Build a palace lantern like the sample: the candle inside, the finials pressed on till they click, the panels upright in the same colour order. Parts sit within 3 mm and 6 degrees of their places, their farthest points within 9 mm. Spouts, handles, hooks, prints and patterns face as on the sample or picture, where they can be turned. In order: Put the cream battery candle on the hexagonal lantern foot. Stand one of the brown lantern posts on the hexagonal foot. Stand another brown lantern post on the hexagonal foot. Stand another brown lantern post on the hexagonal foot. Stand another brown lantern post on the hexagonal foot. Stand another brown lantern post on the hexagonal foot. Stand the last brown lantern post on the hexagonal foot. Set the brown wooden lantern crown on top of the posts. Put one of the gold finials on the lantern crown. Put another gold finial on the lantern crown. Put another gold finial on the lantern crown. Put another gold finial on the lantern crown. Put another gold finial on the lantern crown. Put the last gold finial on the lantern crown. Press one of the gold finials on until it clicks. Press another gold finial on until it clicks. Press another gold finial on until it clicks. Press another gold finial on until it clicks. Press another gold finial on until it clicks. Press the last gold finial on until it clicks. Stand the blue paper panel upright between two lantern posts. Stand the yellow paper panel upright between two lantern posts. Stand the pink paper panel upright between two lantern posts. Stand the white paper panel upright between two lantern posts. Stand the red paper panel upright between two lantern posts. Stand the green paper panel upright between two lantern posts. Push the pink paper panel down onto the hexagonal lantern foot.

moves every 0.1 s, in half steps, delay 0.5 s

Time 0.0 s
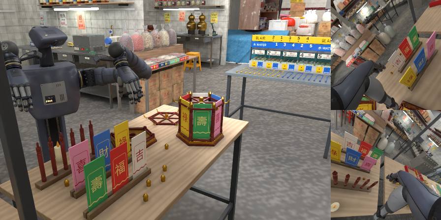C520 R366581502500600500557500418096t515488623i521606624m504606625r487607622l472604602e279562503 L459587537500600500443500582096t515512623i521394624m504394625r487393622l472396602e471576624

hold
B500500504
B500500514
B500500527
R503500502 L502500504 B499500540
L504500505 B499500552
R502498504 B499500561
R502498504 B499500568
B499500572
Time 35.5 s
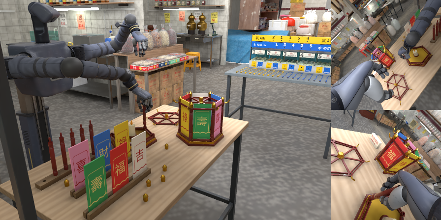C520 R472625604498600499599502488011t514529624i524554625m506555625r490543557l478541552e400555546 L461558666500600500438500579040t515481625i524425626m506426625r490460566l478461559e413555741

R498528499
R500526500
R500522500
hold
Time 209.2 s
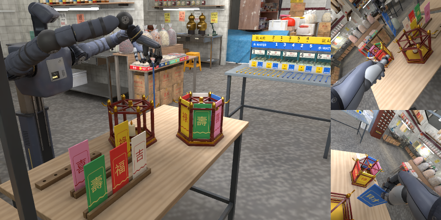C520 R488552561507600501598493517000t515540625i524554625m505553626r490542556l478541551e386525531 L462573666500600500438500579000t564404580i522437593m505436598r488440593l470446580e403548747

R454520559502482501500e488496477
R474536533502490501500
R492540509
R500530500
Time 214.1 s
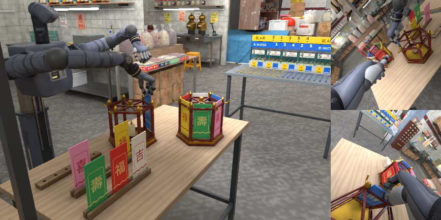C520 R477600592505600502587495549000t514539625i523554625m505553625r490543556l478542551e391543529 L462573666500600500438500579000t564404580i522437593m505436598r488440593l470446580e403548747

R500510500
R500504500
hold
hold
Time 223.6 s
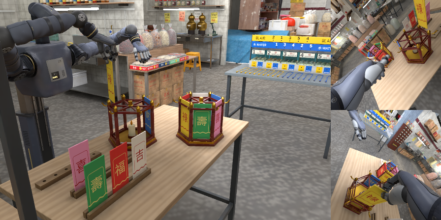C520 R435552570507600502590493544000t515540625i523554626m507554625r490542556l478542551e353521504 L462573666500600500438500579000t564404580i522437593m505436598r488440593l470446580e403548747

R500532500
R500528500
R500522500t502517493i499491496m499491496r500501500
R500516500
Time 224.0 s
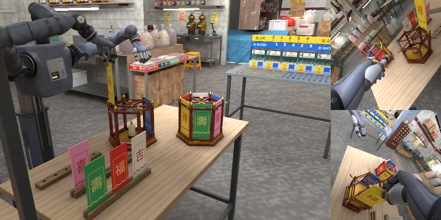C520 R434554570508600500590493542000t515540625i523554626m507554625r490542556l478542551e352521504 L462573666500600500438500579000t564404580i522437593m505436598r488440593l470446580e403548747

R500514500
hold
hold
hold
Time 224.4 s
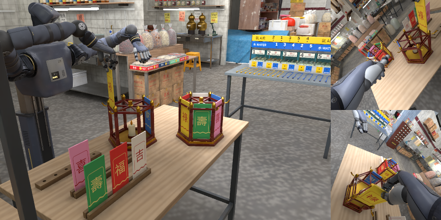C520 R434561570508600500590493542000t515540625i523554626m507554625r490542556l478542551e352523503 L462573666500600500438500579000t564404580i522437593m505436598r488440593l470446580e403548747

hold
R500516500498500499500e498498499
R500536500e499504497
R500554500e503514495
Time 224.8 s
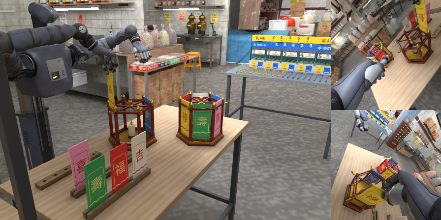C520 R435564570508600500590493542000t515540624i525553625m507554625r490543556l478542551e353525502 L462573666500600500438500579000t564404580i522437593m505436598r488440593l470446580e403548747

R500568500
R500578500
R500582500
R498582499
R498576499t503518493i497492497e512526495
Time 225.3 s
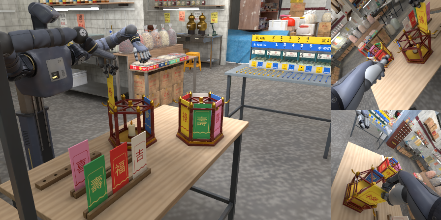C520 R435569570508600499590493542000t515540624i525553625m507554625r490543556l478542551e353525502 L462573666500600500438500579000t564404580i522437593m505436598r488440593l470446580e403548747

R500560500
R500542500
R500526500
R500514500
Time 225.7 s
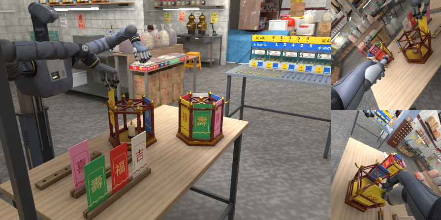C520 R435587570508600499590493542000t515540624i525553625m507554625r490543556l478542551e355531500 L462573666500600500438500579000t564404580i522437593m505436598r488440593l470446580e403548747

hold
hold
hold
hold
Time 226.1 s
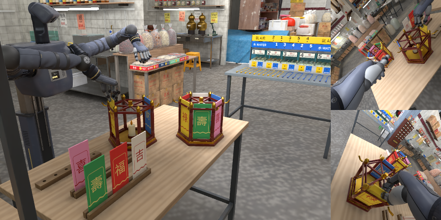C520 R435599570508600500590493542000t515540624i524554626m507554625r490543556l478542551e357536499 L462573666500600500438500579000t564404580i522437593m505436598r488440593l470446580e402548747

R499504502498500499500
R501510503496500500500
R501516503
R500520500
R500520500
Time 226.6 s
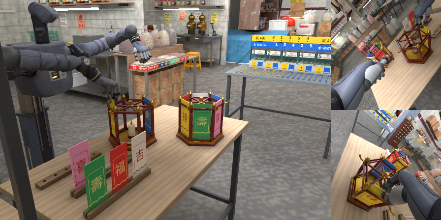C520 R435600570508600499590493542000t515540624i524554626m507554625r490543556l478542551e358537499 L462573666500600500438500579000t564404580i522437593m505436598r488440593l470446580e402548747

R498518499
R498514499
R500508500
R500504500
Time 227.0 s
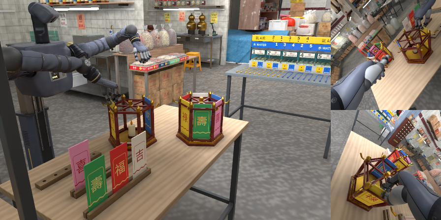C520 R435602570508600497590494542000t515540624i524554626m507554625r490543556l478542551e359538500 L462573666500600500438500579000t564404580i522437593m505436598r488440593l470446580e402548747

hold
hold
R500502500t501509497i499496499m499495498
Rt500499500i500499500m500499500
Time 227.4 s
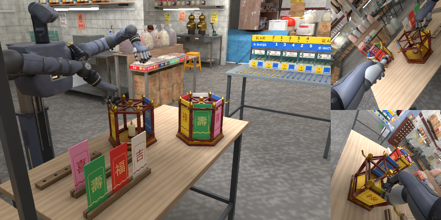C520 R435606570508600498590493542000t515540624i524554626m507554625r490543556l478542551e360540500 L462573666500600500438500579000t564404580i522437593m505436598r488440593l470446580e402548747

R500500500t500498500i500501500m500501500
Rt500498500i500503500m500503500
Rt500497500i500505500m500504500
R500498500t500493500i500509500m500508500r500499502l500499501
R500482500t500487499i500513499m500513500r500497504l500500503
R499464497r500499505l500499503e490476501
R497444482500506500500t500493500r500499503l501498506e474468497
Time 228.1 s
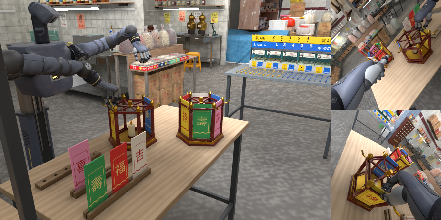C520 R435606570508600498590493542002t515537625i524554626m507555625r490543556l478542551e360540500 L462573666500600500438500579000t564404580i522437593m505436598r488440593l470446580e402548747

R493434461502512501500i500502500r500500502e458472489
R487454430502522501500r500500502l500500503e441490478
R485480403503530499500r500500502l500500502e429508470
R483496393503532499500r500500502e428516472
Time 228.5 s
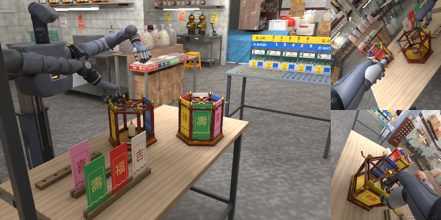C520 R435604570508600498590494542022t515529624i524565625m506565625r490541559l478541553e360540500 L462573666500600500438500579000t564404580i522437593m505436598r488440593l470446580e402548747

R484498391502532501500r500500502e432518477
R483500393502534501500r500500502e437520482
R483498393500534500500r500500502l501500501e441518486
R483498393500532500500
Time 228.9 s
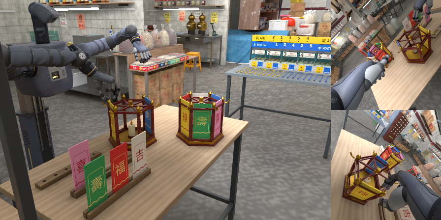C520 R433593559508600498595493531030t515524625i524569625m506570625r490541562l478540558e351535497 L462573666500600500438500579000t564404580i522437593m505436598r488440593l470446580e403548747

R483500393502532501500r500499501
R484500391502534501500
R484498391500534500500
R485498394500532500500e469510498
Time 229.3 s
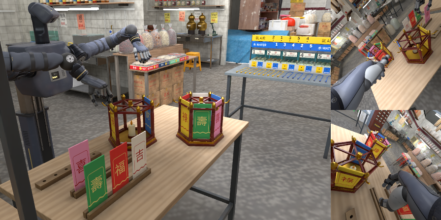C520 R430592535508600498600493506030t515524625i524569625m506570625r490541564l478540559e335539492 L462573666500600500438500579000t564404580i522437593m505436598r488440593l470446580e403548747

R485498394502532501500e475506499
R483498393502534501500e484506500
R484504396502532501500
R487524414500526500500
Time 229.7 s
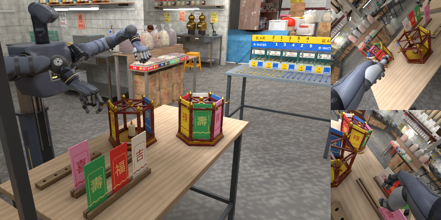C520 R427592514507600498598493484030t515524625i524569625m506570625r490540566l479539560e324544489 L462573666500600500438500579000t564404580i522437593m505436598r488440593l470446580e403548747

R490546434500522500500
R494550462
R498544487
R500530500
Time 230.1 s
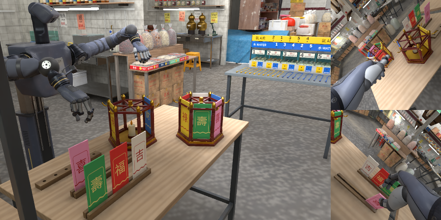C520 R423592487505600498590494457030t515524625i524569625m506570625r490540566l479539560e318546489 L462573666500600500438500579000t564404580i522437593m505436598r488440593l470446580e403548747

R501516503
R501506503
hold
hold
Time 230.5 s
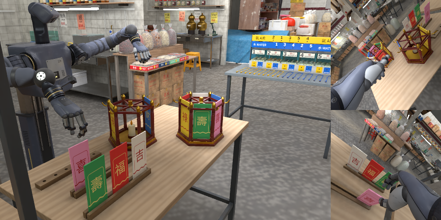C520 R421601475505600498584495446030t515524625i524569625m506570625r490540566l479539560e317549489 L462573666500600500438500579000t564404580i522437593m505436598r488440593l470446580e402548747

R500514500499502502500t500505500i500497500m500496500
R502528501t500506500i500496500
R503532499m500496500
R501528498t500501499i500501500m500500501
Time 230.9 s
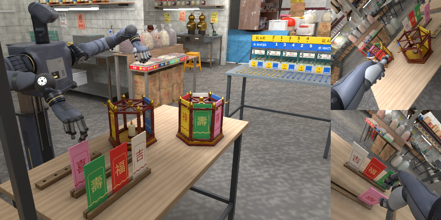C520 R421604475505600497584494446030t515524625i524569625m506570625r490540566l479539560e317550488 L462573666500600500438500579000t564404580i522437593m505436598r488440593l470446580e402548747

R498520499t501505499i499498500m500498500l500500499
R499512502t500501500i500497500m500498500l500499500
Rt501504499i500498500m500497499l500500499
Rt501510497i500495499m500494498r500500498l500500498
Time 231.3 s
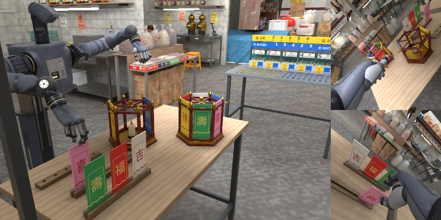C520 R421607475504600497583495445024t515527625i524567625m506567625r490540566l479539560e318550488 L462573666500600500438500579000t564404580i522437593m505436598r488440593l470446580e403548747

Rt500499500i500499500m500499500r500500501l500500501
Rr500500501l500500501
Rt499497502i500499501m500498501
Rt500501501i500497500m500496500
